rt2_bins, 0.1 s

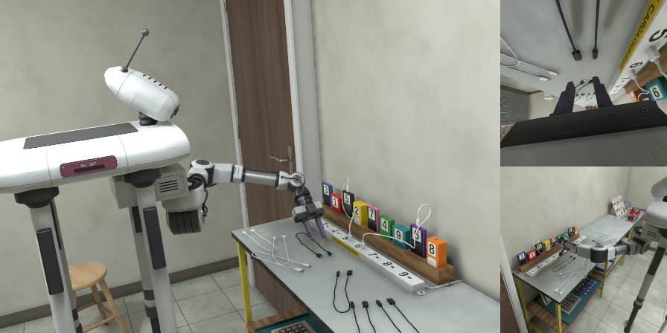R 731 83 80, 2 -66 -75, 100 2 1, 34. Base. Camera -58 -1470 822, 32 91 -26, 93 -36 -10

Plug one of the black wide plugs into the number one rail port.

0 128 128 119 128 128 128 177 128 128 128
